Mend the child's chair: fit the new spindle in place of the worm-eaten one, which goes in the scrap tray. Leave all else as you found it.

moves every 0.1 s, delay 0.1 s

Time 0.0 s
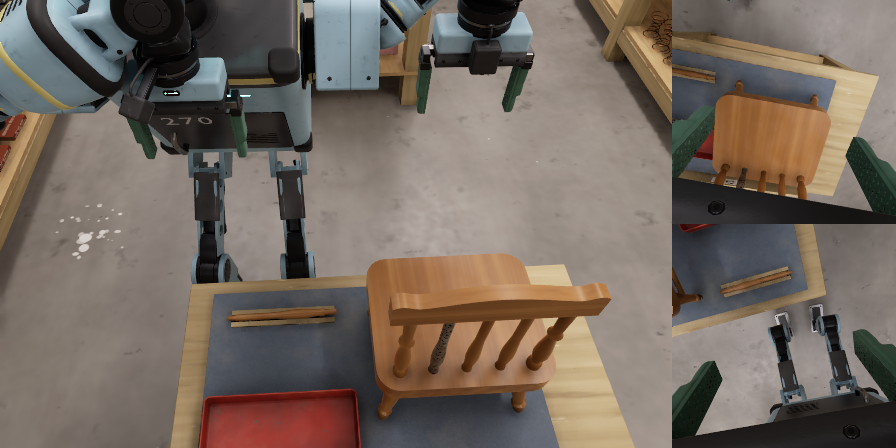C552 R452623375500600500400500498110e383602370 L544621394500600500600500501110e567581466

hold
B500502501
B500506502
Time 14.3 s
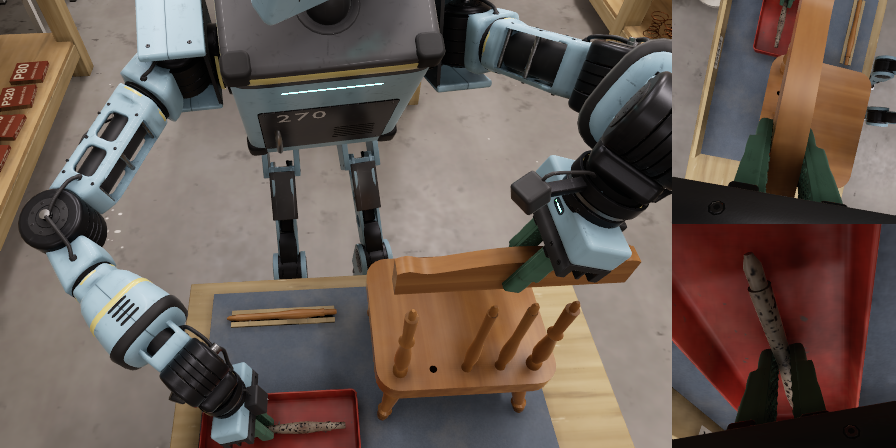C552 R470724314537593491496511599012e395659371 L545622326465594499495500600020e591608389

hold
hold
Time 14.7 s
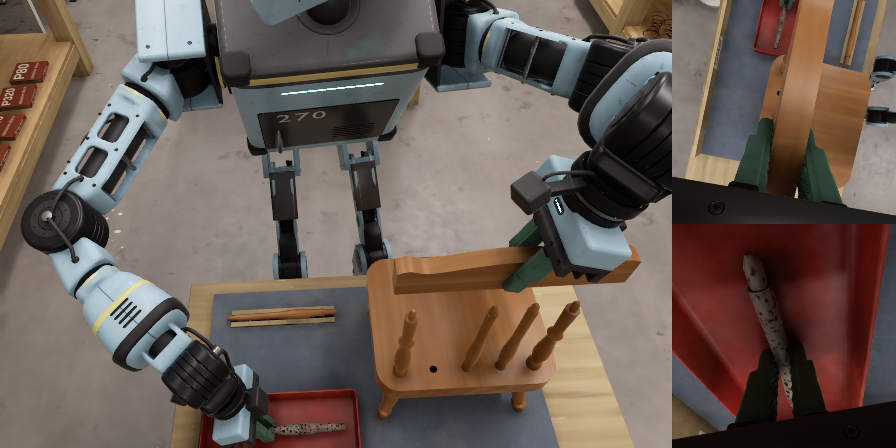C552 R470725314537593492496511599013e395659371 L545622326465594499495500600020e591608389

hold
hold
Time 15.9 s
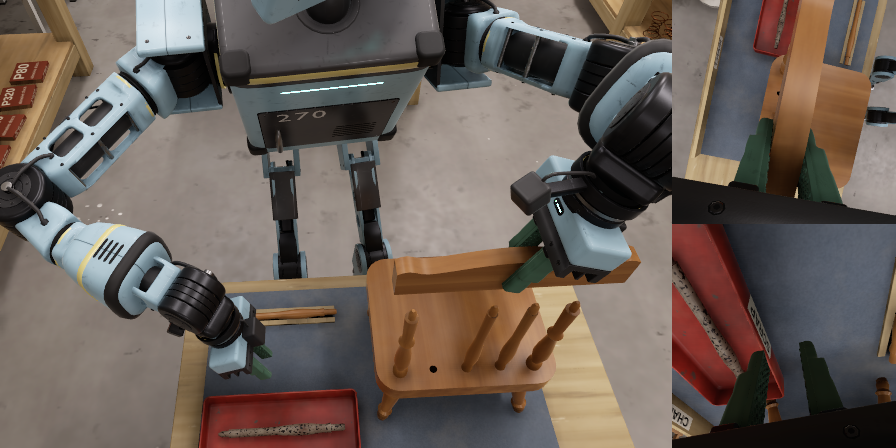C552 R468709342537593496495506600027e380651379 L545622325465594499495500600020e591608389

R498507553505500500500e483501514
R498510552504500500500e486502513
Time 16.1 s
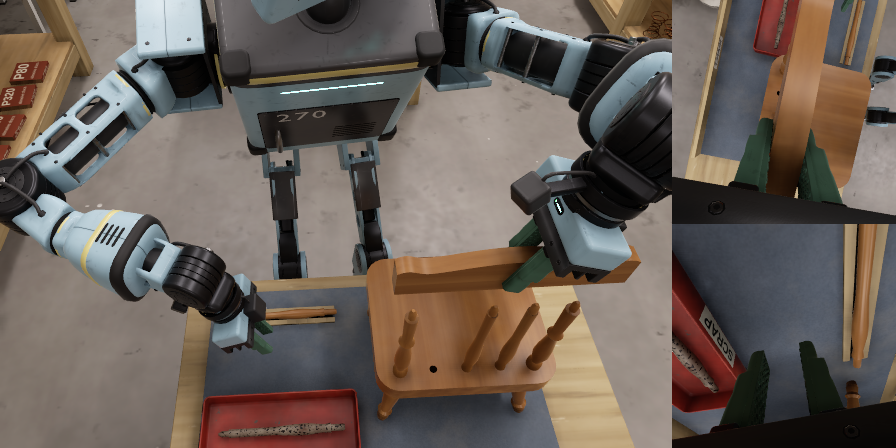C552 R468710350537593499495503600027e378652381 L545622326465594499495500600020e591608389

R498510546e489504512
R498510535502500500500e492506510
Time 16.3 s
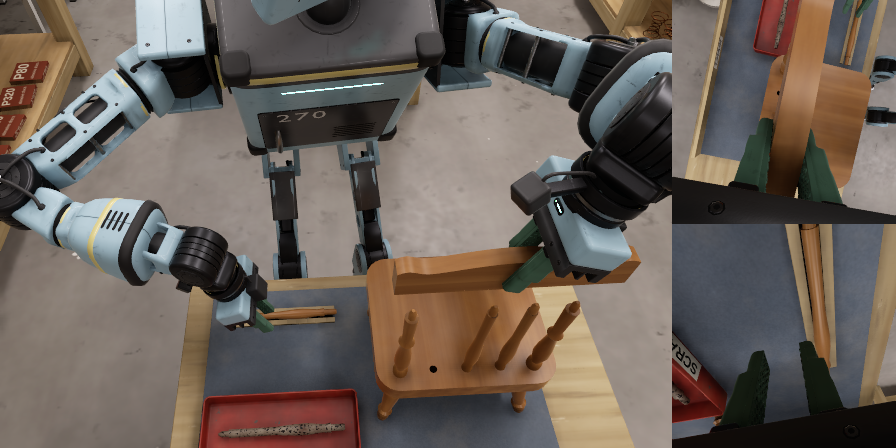C552 R467713363537593500496501600027e374653385 L545622325465594499495500600020e591608389

R499507521502500500500e496503505
R500503509
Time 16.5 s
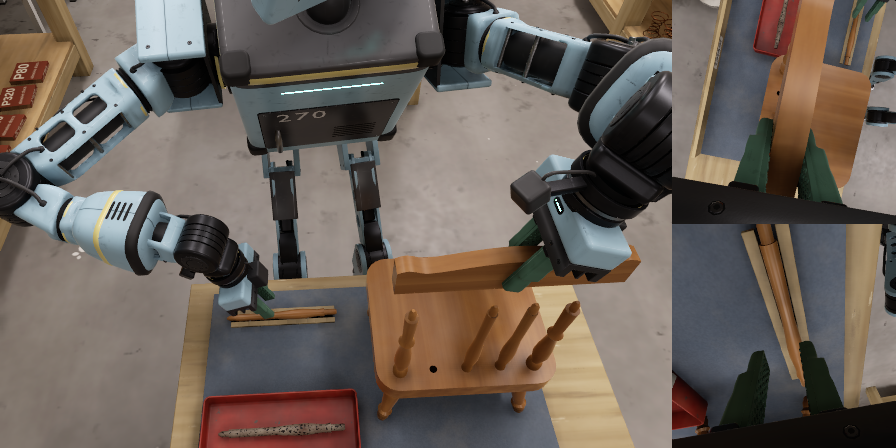C552 R467714368537593502496500600027e373654386 L545622326465594499495500600020e591608389

hold
R500500500
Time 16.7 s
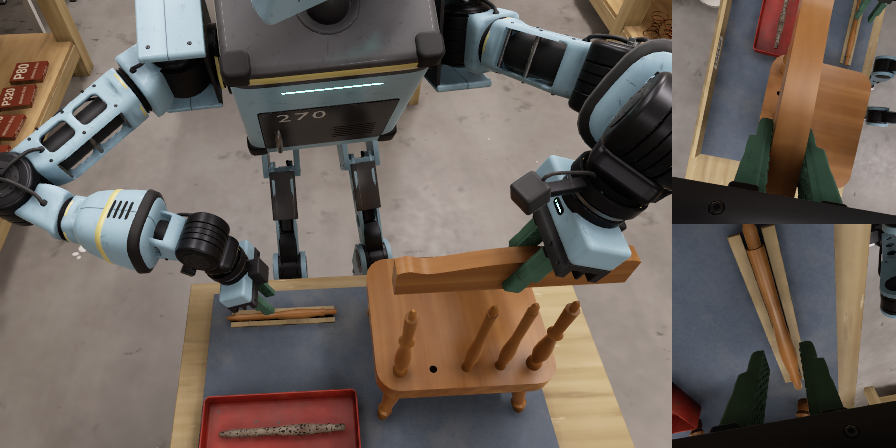C552 R467714369537593502496500600027e373653386 L545622325465594499495500600020e591608389

hold
R500506500
R500515499500499499500
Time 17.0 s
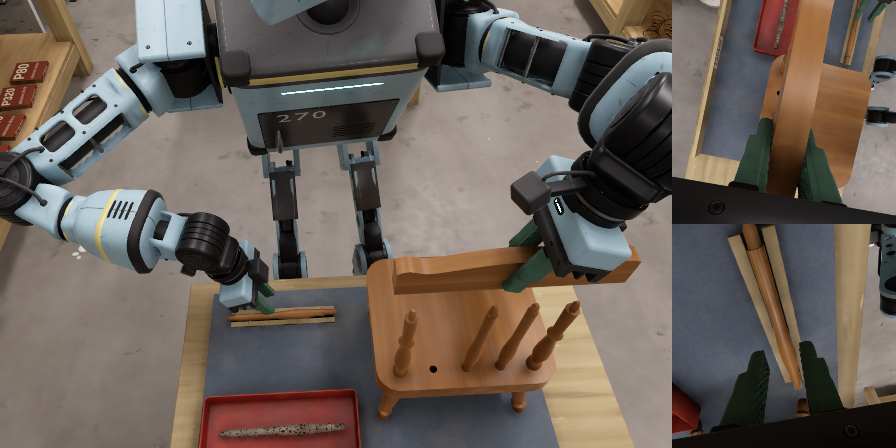C552 R467715369537593502496500600027e373654386 L545622326465594499495500600020e591608389

R499521499
R499521499
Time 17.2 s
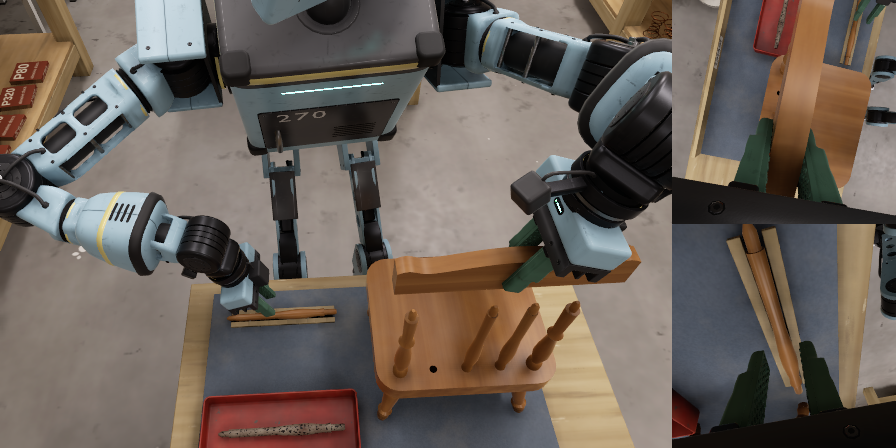C552 R467717369537593502495500600027e373655386 L545622326465594499495500600020e591608389

R499518500
R500515500
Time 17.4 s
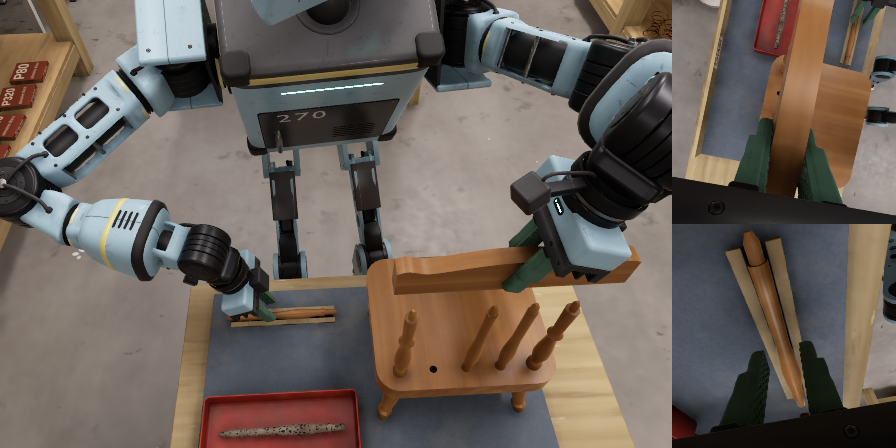C552 R467723368538593502495499600027e373658387 L545622325465594499495500600020e591608389

R500510500
hold
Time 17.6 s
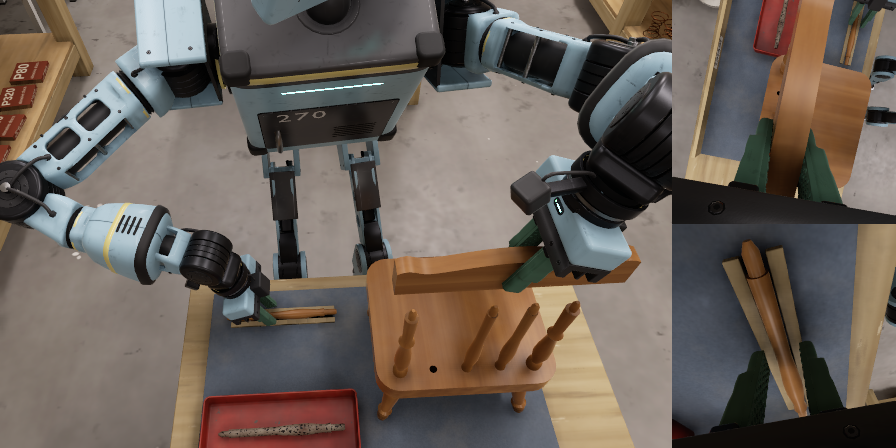C552 R467726368537593502495499600027e374659387 L545622325465594499495500600020e591608389

R499502501
hold
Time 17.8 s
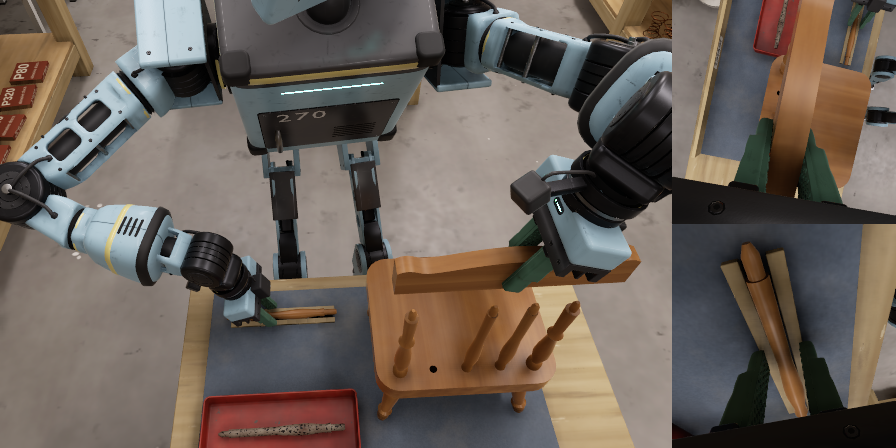C552 R467726368538593502495500600027e374659387 L545622326465594499495500600020e591608389

R499502500500500500473
hold
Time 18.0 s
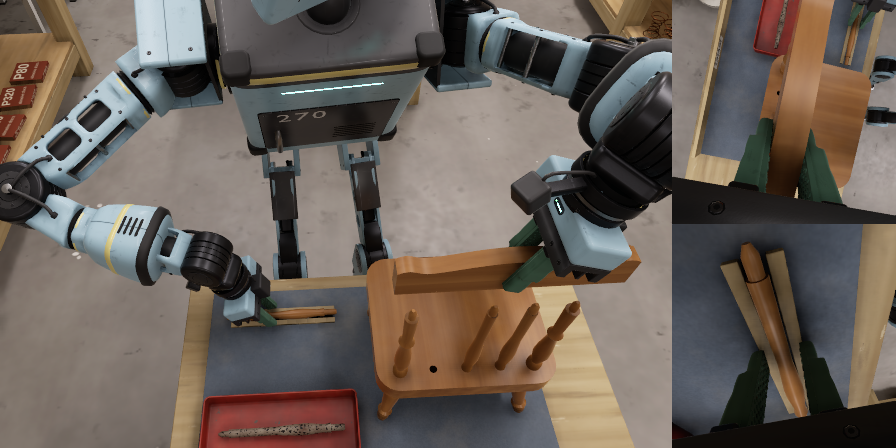C552 R467726368538593502495500600023e374659387 L545622326465594499495500600020e591608389

hold
hold
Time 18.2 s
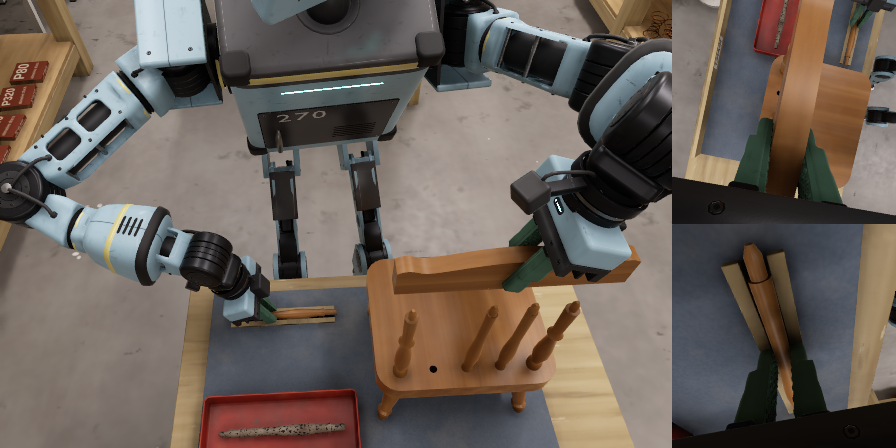C552 R467726368538593502495500600012e373659387 L545622326465594499495500600020e591608389

R500499501
R500494501
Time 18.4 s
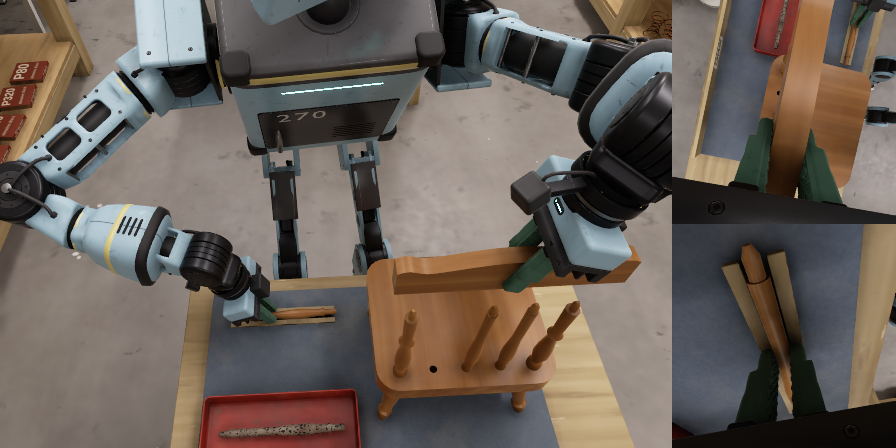C552 R467726368538593502495500600012e373659387 L545622325465594499495500600020e591608389

R500484500
R500473499
